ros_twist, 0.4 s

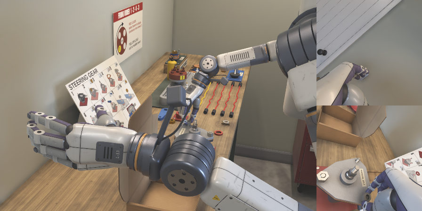R 532 -291 111, -1 -1 -100, 39 92 -1, 5, tips 15 33 124, 16 61 125, 7 45 63, -10 43 56, -22 42 50. L 399 467 458, 91 -40 3, -40 -91 -9, 96, tips 15 12 123, 21 -106 124, 4 -106 125, -13 -107 122, -28 -104 102. Base. Camera -19 886 725, 46 -79 -39, -86 -51 2

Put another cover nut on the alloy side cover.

right_twist: {linear: {x: -0.002, y: 0.002, z: 0.000}, angular: {x: 0.01, y: 0.01, z: -1.30}}
right_gripper: {position: 0.000}
right_thumb: {thumb_x: 0.000, thumb_y: 0.000, thumb_z: 0.000}
right_index: {index_x: 0.000, index_y: 0.000, index_z: 0.000}
right_middle: {middle_x: 0.000, middle_y: 0.000, middle_z: 0.000}
right_ring: {ring_x: 0.000, ring_y: 0.000, ring_z: 0.000}
right_little: {little_x: 0.000, little_y: 0.000, little_z: 0.000}
left_twist: {linear: {x: 0.000, y: 0.000, z: 0.000}, angular: {x: 0.00, y: 0.00, z: 0.00}}
left_gripper: {position: 0.096}
left_thumb: {thumb_x: 0.000, thumb_y: 0.000, thumb_z: 0.000}
left_index: {index_x: 0.000, index_y: 0.000, index_z: 0.000}
left_middle: {middle_x: 0.000, middle_y: 0.000, middle_z: 0.000}
left_ring: {ring_x: 0.000, ring_y: 0.000, ring_z: 0.000}
left_little: {little_x: 0.000, little_y: 0.000, little_z: 0.000}
cmd_vel: {linear: {x: 0.000, y: 0.000}, angular: {z: 0.000}}
